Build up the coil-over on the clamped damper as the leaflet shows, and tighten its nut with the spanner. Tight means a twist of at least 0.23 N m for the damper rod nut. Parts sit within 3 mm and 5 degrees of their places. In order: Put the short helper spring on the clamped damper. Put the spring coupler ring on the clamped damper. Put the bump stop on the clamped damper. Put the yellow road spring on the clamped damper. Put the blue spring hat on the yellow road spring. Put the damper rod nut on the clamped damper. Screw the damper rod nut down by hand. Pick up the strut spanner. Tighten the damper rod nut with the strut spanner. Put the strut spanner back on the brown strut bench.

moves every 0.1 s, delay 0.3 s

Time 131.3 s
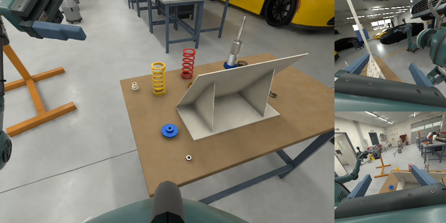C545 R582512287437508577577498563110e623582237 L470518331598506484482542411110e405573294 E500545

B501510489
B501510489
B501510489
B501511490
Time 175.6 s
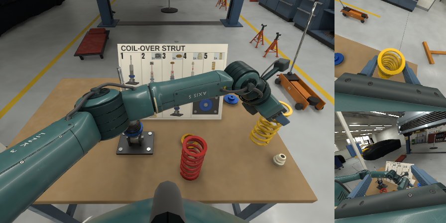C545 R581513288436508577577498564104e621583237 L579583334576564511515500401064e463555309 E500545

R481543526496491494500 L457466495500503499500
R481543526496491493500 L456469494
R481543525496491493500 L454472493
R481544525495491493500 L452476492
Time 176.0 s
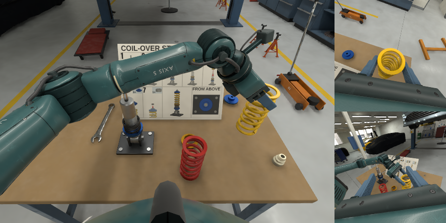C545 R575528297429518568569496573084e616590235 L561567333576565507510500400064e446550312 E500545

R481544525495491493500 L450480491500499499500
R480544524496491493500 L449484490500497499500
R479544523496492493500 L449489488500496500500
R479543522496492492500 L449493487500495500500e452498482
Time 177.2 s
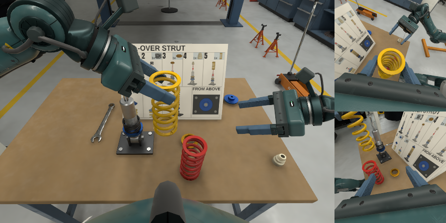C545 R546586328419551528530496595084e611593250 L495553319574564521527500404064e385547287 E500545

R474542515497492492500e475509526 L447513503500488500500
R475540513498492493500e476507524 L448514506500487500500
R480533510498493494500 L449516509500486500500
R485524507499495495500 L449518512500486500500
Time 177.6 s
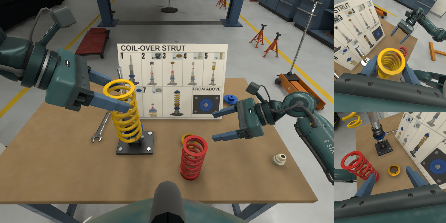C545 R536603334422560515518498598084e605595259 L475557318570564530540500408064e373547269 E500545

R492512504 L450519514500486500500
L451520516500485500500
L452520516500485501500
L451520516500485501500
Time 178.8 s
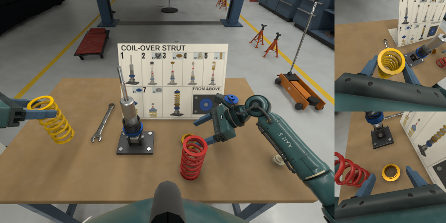C545 R526619339427568505507500600084e596598269 L414582336540564566585500448064e366532230 E500545

hold
hold
L501498499
hold
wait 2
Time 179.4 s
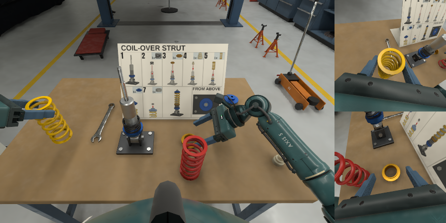C545 R526619339427568505507500600084e596598269 L413582336539564566586500449064e366532231 E500545

R495506500
R490512500
R489515500
R491515501
R494513500
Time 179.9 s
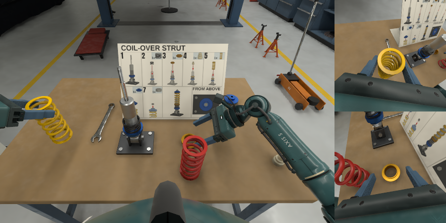C545 R524620339427568505506500600084e594599269 L413582336539564566586500449064e366532230 E500545

R495511500
R498507500
hold
hold
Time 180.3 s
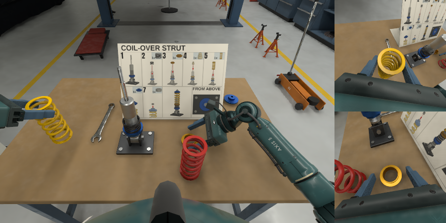C545 R521626339427568505506500600084e592600268 L413582336539564566586500449064e366532230 E500545

R500499500500500500460
R500500500500500500460
R500500500500500500460
R500500500500500500460
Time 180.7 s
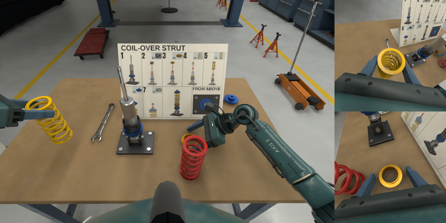C545 R520628339427568505506500600084e592600268 L413582336539564566586500449064e366532230 E500545

R500500500500500500460
R500500500500500500490
R500500499500500500490
R500500499500500500490
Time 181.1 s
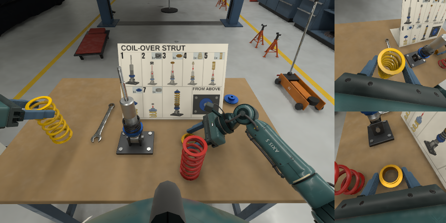C545 R520628339427568505506500600063e592600268 L413582336539564566586500449064e366532230 E500545

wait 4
R500486501
R500472501
R498460503500501500500e502493510
R496453504500503501500e500492514
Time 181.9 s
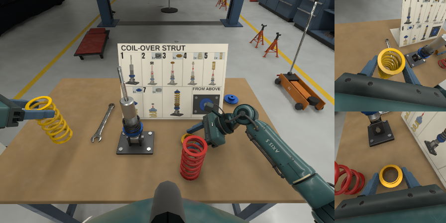C545 R520627339427568505506500600062e592600268 L413582336539564566586500449064e366532230 E500545

R495450506500504501500e499489517
R495450508500504500500e498486520
R494450508500505500500e496485522
R494451508500505501500
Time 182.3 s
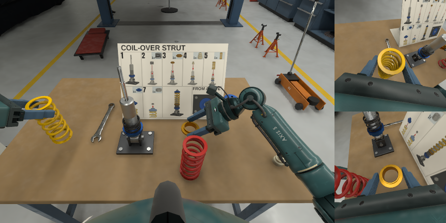C545 R519609341427568507510500600062e593597273 L413582336539564566586500449064e366532230 E500545

R494450508500505501500
R493450508500505500500
R490451506500505500500
R487452504500505501500e486479524
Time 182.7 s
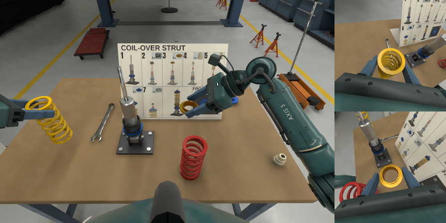C545 R517587344428568513517500598062e591591282 L413582336539564566586500449064e366532230 E500545

R481454502500506501500e482479524
R476456499500507501500e480477523
R470461496500507500500e477477522 Le500503499
R465467492500506500500
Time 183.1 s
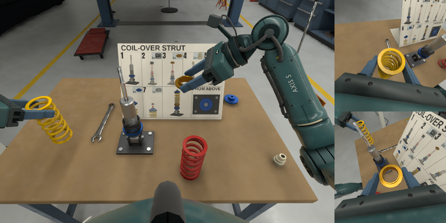C545 R512565347429568519525500597062e587581293 L413582336539564566586500449064e366532230 E500545

R461473489500506500500
R458478487500506501500
R457485485500505501500
R458490484500505501500e468491507
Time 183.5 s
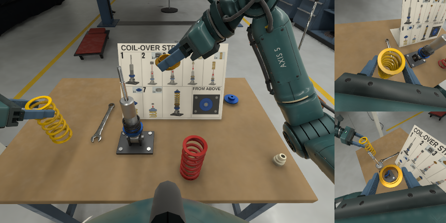C545 R498549345432568526535500594062e577571303 L413582336539564566586500449064e366533230 E500545

R467494486500504501500
R476496489501502500500
R488498494500501500500
R497499499
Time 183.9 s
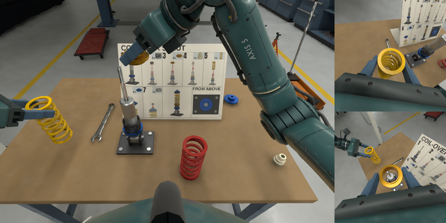C545 R479544339434568531543500590062e564565308 L413582336539564566586500449064e366533230 E500545

R500500500
hold
hold
hold
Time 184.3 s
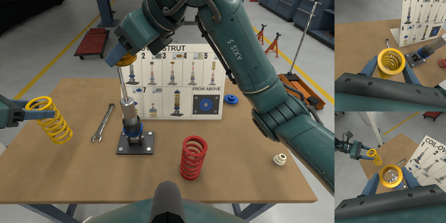C545 R475543337434568533545500589062e559563309 L413582336539564566586500449064e366533230 E500545

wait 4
R501500499
hold
hold
hold
R495509504
R490521507
R492533505
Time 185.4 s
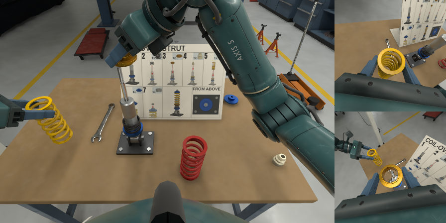C545 R475543337434568533545500589062e559563308 L413582336539564566586500449064e366533230 E500545

R498540502
R501542500e510530486
R501540499e508527486
R500534499e507521488
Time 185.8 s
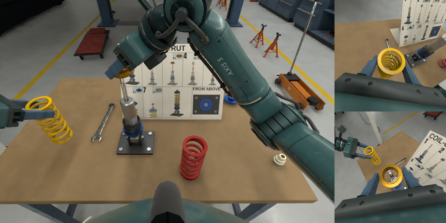C545 R472554339434568533545500589062e559568307 L413582336539564566586500449064e366533230 E500545

R500526500
R501524500
R501526500
R500530499
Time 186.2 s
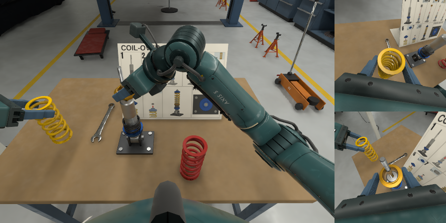C545 R472570339434568533545500589062e563579301 L413582336539564566586500449064e366533230 E500545

R501537499
R501547499
R500542499
R497529500498495498490
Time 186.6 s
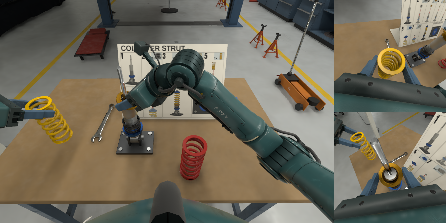C545 R472581339433565536546498589063e567587296 L413582336539564566586500449064e365533231 E500545

R499510499499492499460
R501503499499495499460
R501500501500498500460
R500500500500499500490
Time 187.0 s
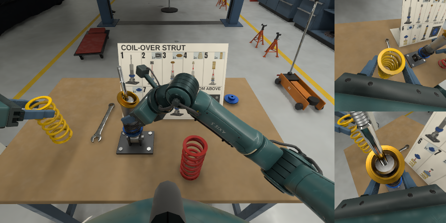C545 R472593339433567531541500591047e569590292 L413582336539564566586500449064e366533230 E500545

R500500500500499500490
R500500500500500500540
R500500500500500500540
R500500500500500500540
R500500500500500500536
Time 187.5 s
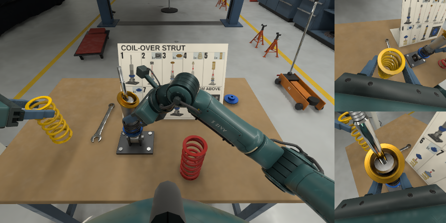C545 R472593339432568529539500592039e569590292 L413582336539564566586500449064e366533230 E500545

hold
hold
hold
hold
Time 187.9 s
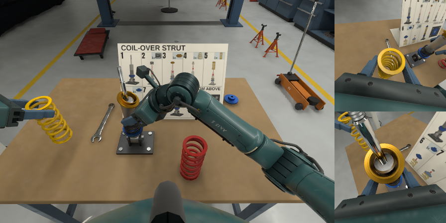C545 R472593339432568529539500592071e569590292 L413582336539564566586500449064e366533230 E500545

hold
R500496500501499504500
R500491500501498508500
R501488500501498510500
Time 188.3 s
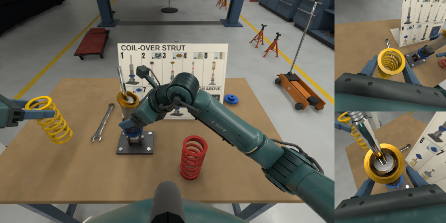C545 R472593339432568529539500592084e569590292 L413582336539564566586500449064e366533230 E500545

R500487500502498511500
R499487500502498512500
R500486501502498512500
R501486501502497512500
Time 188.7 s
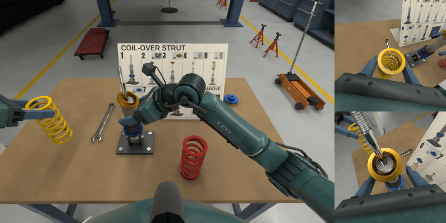C545 R472589339423557528536503593084e572592290 L413582336539564566586500449064e366533230 E500545

R500487500502497512500
R500487501502498512500
R500487501502498512500
R501488500502498511500
